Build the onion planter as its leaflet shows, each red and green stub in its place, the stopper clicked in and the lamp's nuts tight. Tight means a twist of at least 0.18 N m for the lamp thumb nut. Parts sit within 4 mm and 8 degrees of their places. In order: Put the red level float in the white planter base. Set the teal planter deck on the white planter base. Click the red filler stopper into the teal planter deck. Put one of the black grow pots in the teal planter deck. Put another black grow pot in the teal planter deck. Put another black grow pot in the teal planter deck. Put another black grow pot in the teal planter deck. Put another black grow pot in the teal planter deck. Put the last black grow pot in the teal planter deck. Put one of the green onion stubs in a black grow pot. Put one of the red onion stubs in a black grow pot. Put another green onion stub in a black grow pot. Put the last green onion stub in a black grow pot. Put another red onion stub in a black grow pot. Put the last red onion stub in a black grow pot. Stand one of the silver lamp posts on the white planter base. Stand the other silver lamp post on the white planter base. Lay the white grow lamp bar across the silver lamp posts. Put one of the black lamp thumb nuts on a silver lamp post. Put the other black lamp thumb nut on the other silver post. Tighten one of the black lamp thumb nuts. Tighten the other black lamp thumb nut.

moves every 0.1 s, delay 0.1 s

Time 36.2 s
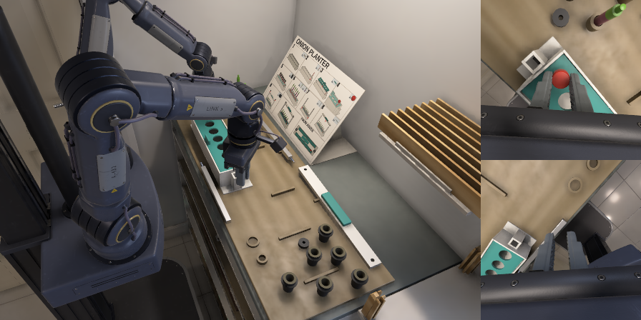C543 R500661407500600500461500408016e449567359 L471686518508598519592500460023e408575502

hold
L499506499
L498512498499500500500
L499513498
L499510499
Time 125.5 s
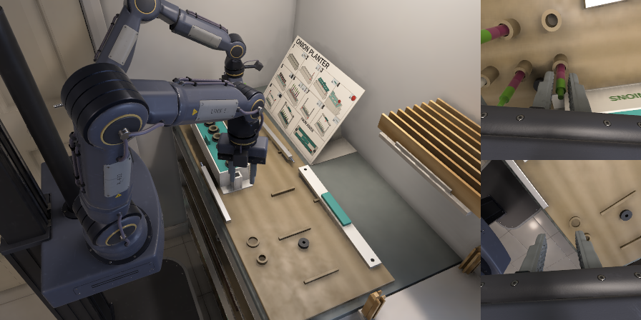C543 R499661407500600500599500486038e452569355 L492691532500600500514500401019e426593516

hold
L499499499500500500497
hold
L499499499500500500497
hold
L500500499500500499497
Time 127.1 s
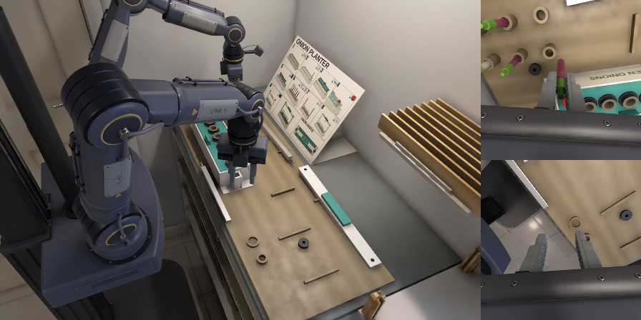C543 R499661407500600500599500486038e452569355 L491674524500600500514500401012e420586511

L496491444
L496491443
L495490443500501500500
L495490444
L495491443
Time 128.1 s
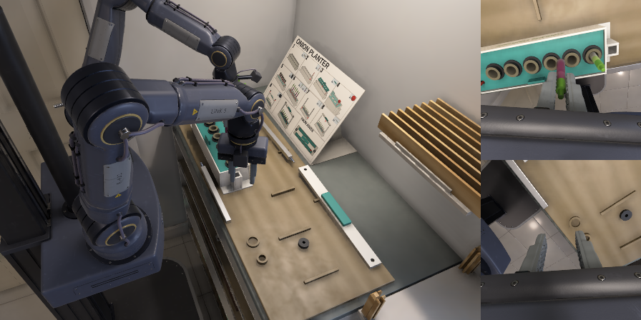C543 R499661407500600500599500486038e452569355 L487665468500600501511501401012e420576494

L498510491499500500500
L499508497
hold
L499501500
hold
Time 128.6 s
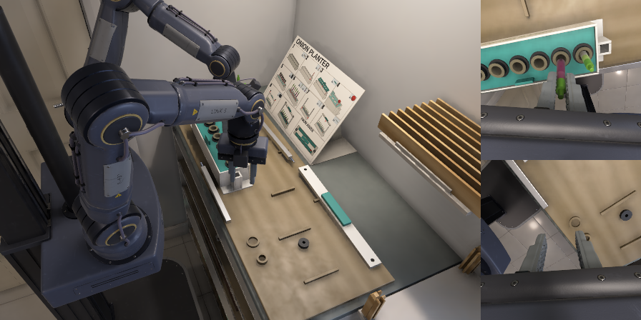C543 R499661407500600500599500486038e452569355 L487669464500600500511500401012e422576493

hold
L499507500
L498516500500500501500
L498521500
L499521500
L499518500
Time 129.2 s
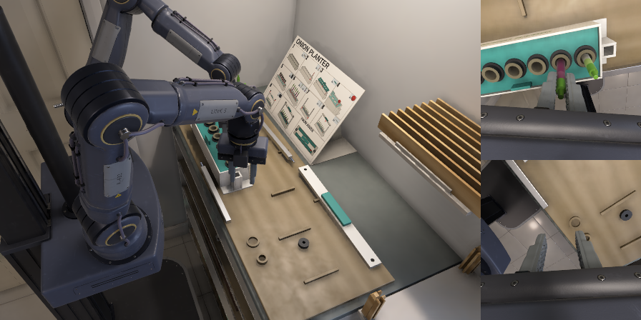C543 R500661407500600500599500486038e452569355 L487676464499600500511500401012e425578493

L499514500
L499510500
L499508500
hold
hold
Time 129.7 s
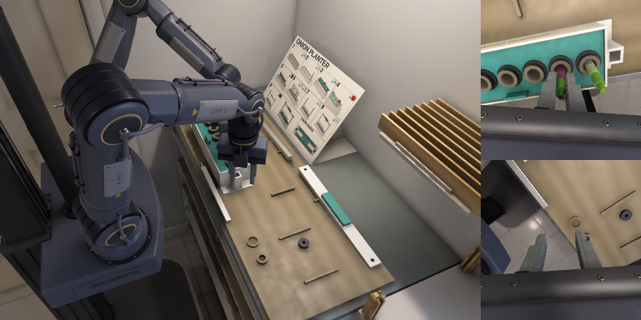C543 R499661407500600500599500486038e452569355 L487682464499600500511500401012e429580493

hold
L499500500500500500511
hold
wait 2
L499494500
L499484500
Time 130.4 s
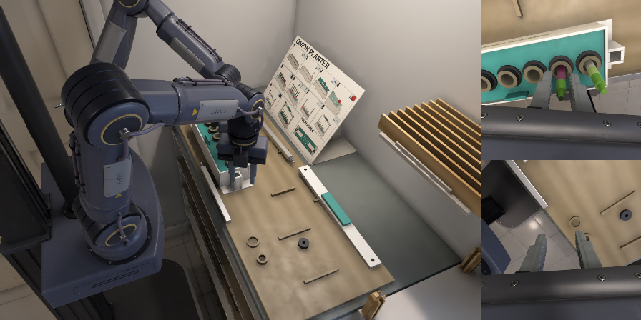C543 R500661407500600500599500486038e452569355 L487683465499600500511500401023e429580493

L499473500
L499466500
L498466503500501500500
L498471511500502501500
L496482524500504503500
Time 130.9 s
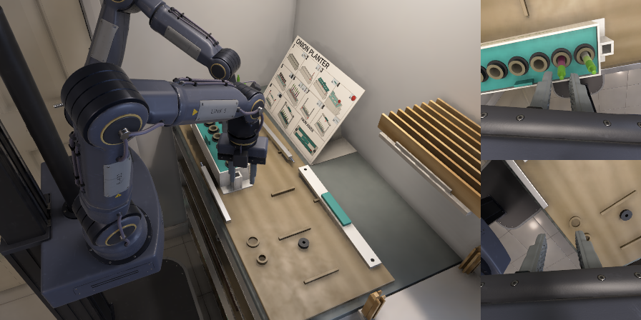C543 R499661407500600500599500486038e452569355 L487670465499600500511500401023e422576493

L495493539501505505500
L494500550501507506506
L493502556501508507500
L493502556501508507500
L493502557501508507500
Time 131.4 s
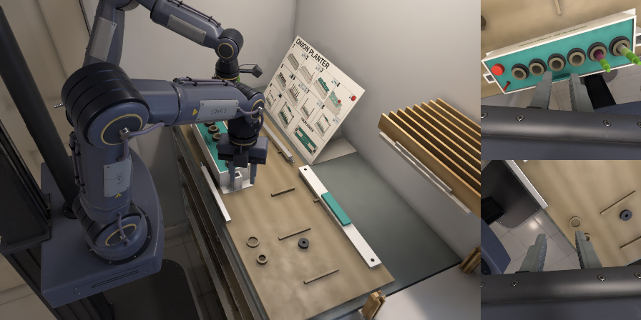C543 R500661407500600500599500486038e452569355 L485665486490600501500501400029e419577499

L493501557501508507500
L493501556502508506500
L493501557502508506500e505513517
L493501556501508507500
L493501556501508507500
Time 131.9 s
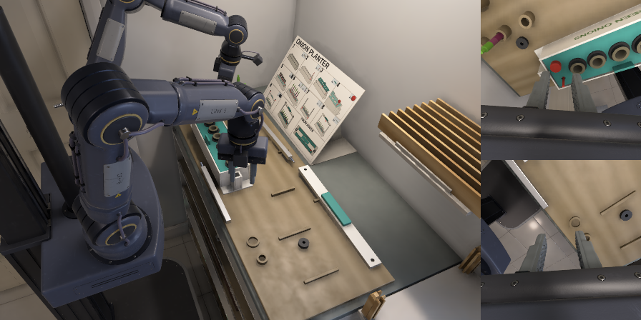C543 R499661407500600500599500486038e452569355 L482666516479598505485502401029e421583507

L493502558502509507500
L493501557502509506500
L494501556501508506500
L494501555501508506500
L494503550502507506500
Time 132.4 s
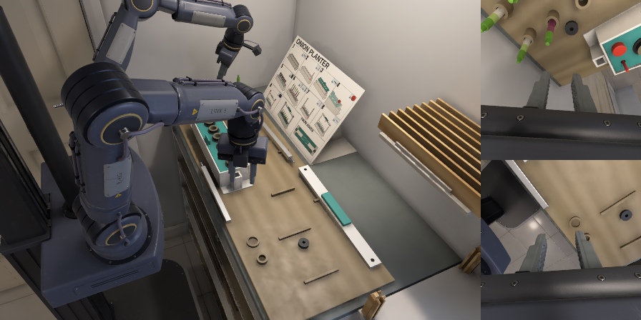C543 R499661407500600500599500486038e452569355 L479667546468594511470501404029e426592514

L495507540502506505500
L497512524501504503500
L498514511
L499511503
L499507500501500500500
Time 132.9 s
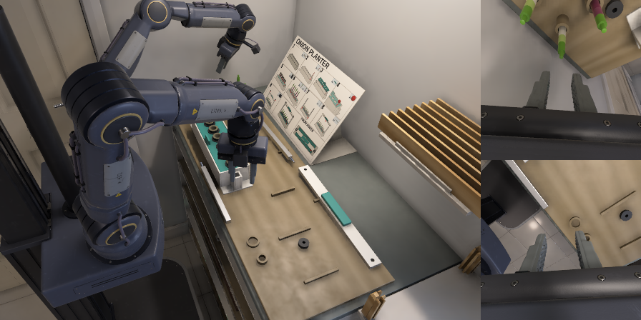C543 R499661408500600500599500486038e452569355 L478672564462591515462499407029e432601519

L500502499
hold
hold
hold
hold
L498506499
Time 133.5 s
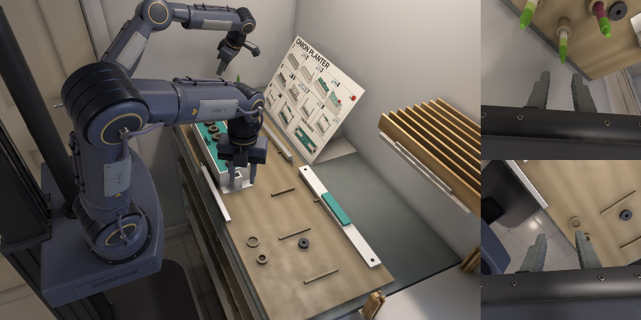C543 R499661407500600500599500486038e452569355 L478674564462591515462500407029e432602519

L497514499
L496520499
L497521500
L498521499
L499520499
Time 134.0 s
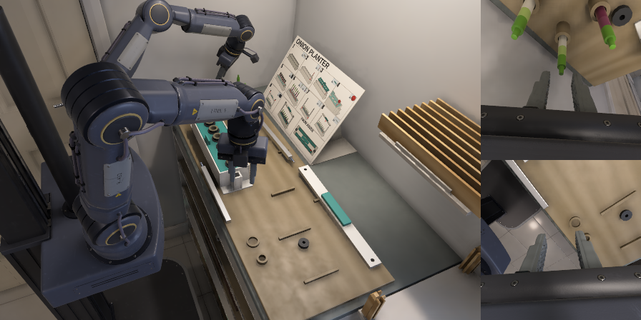C543 R499661407500600500599500486038e452569355 L477681564462591515462500407029e432603521

L499515499
L499511499
L499507499
L499506499
hold
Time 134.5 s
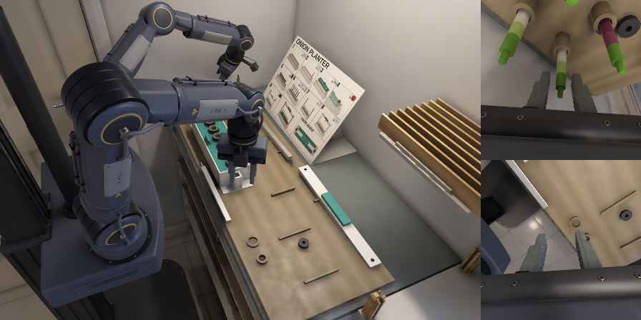C543 R499661407500600500599500486038e452569355 L477689564462591515462500407029e434606522

hold
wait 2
L499499499500500500497
hold
hold
L500499499500500500497
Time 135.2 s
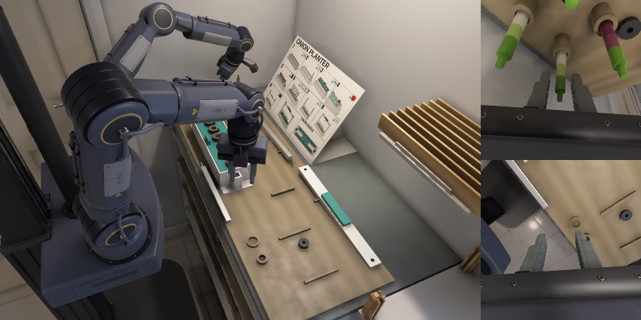C543 R499661407500600500599500486038e452569355 L476690564462591515462500407026e434606522

hold
L499499499500500500497
hold
L499499500500500500497
hold
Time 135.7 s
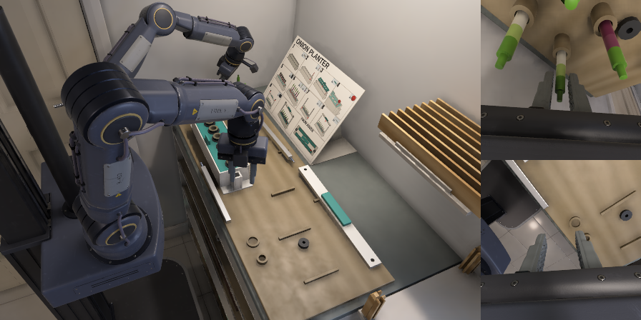C543 R499661407500600500599500486038e452569355 L476690564462591515462500407020e434607522

L499500499500500500497
hold
L499499499500500499497
hold
L499499499500500500497
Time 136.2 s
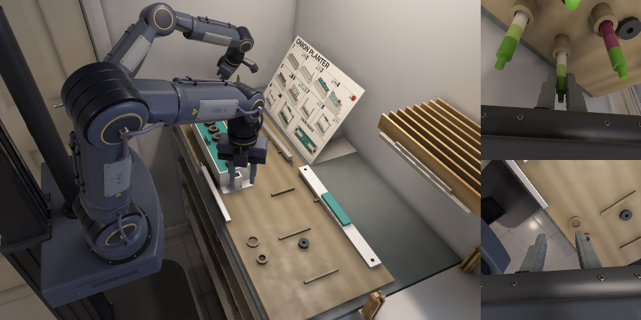C543 R499661407500600500599500486038e452569355 L477690564462591515462500407012e434607522

L500499499
hold
hold
hold
L499490499
L499480499
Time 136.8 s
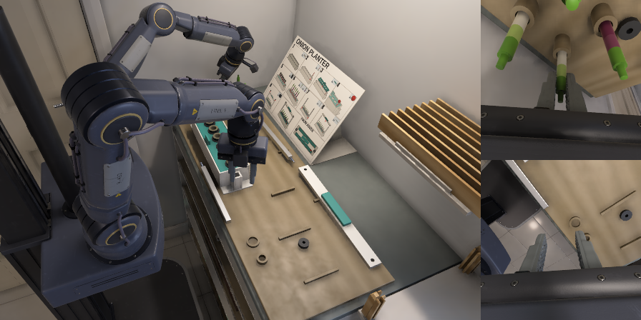C543 R499661407500600500599500486038e452569355 L477690564462591515462500407012e434607522

L499470499e494491498
L499466498
L499459496
L500453489500501500500
L501454477500502500500
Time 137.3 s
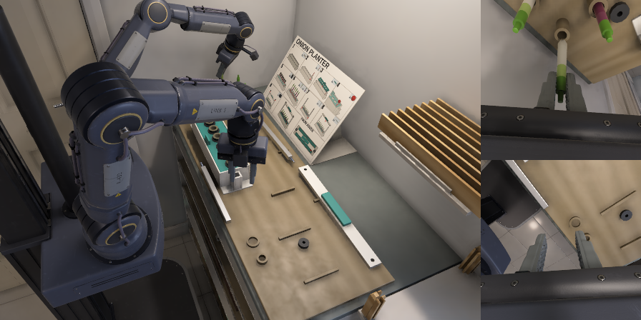C543 R499661408500600500599500486038e452569355 L477675563462591515462500408012e431601520

L501464465500503500500
L502476455500504500500
L502488449500504500500
L502497447500505501500
L502500445500505501500
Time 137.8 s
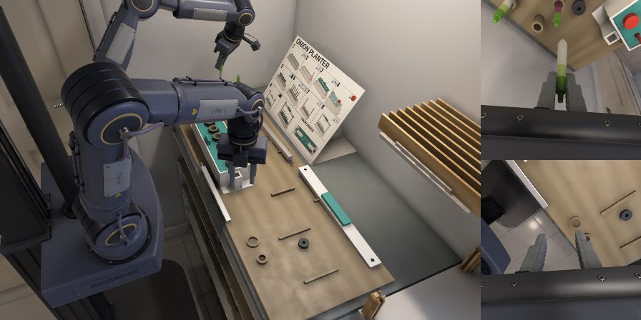C543 R499661407500600500599500486038e452569355 L477659545464592518457500410012e426589511

L503501445500505500500
L503502445500505500500
L502502445499505500500
L502502446499504500500e504496490
L502501446499504500500
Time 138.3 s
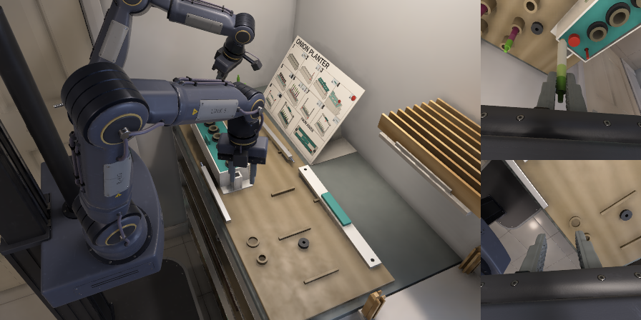C543 R499661407500600500599500486038e452569355 L479660517465591521448500414012e425583503

L502502446500505500500
L502502446500505500500
L502502446500505500500
L502503452499504500500
L502506458499504500500
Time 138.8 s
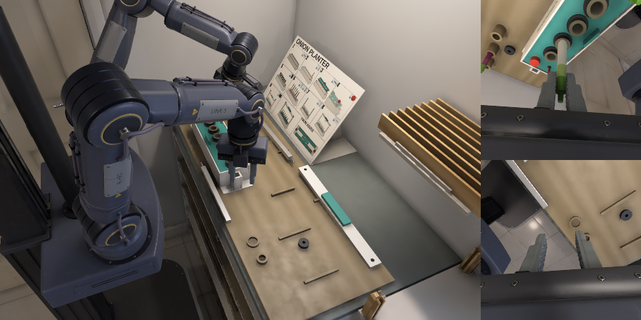C543 R499661407500600500599500486038e452569355 L480661489467591524441500419012e429581496

L501511472
L500514485500501500500
L499512495
L499508499
L499504500
